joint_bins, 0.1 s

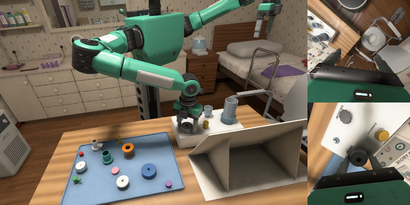R joints 98 49 -116 104 -90 69 -53, 567 -270 97, 0 0 -100, 96 29 0, 61. L joints 121 39 -102 91 -66 98 -129, 597 213 414, 0 0 -100, 0 100 0, 110. Torso joints 643. Base. Camera 928 -697 579, -69 49 -53, 62 78 -8

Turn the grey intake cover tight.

128 128 128 128 128 127 89 142 128 128 128 128 128 128 128 255 129 128 128 128
